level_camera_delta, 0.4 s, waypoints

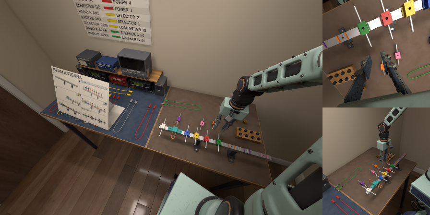R 314 562 318, 0 100 -1, -91 0 41, 30. Head 33 52. Camera 676, 0 78 62, 100 0 0

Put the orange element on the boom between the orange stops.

R525544579501512500500 E499500
